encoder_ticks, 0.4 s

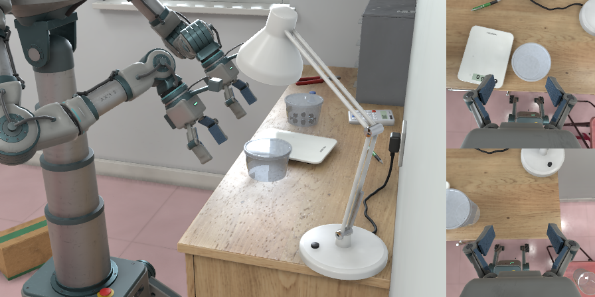R joints 25 30 -50 118 9 -87 54, 476 -130 362, 59 0 -81, 1 -100 1, 96. L joints 31 28 -55 117 10 -90 59, 480 106 376, 59 1 -81, 1 -100 -1, 94. Torso joints 475. Camera 833 -1141 848, -29 86 -41, 95 31 -2
2332,2391,1480,3386,2156,1059,2666,96,2398,2367,1422,3374,2166,1019,2724,94,475

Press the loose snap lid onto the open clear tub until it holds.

2332,2391,1480,3385,2156,1060,2666,96,2388,2386,1430,3418,2172,992,2728,96,475
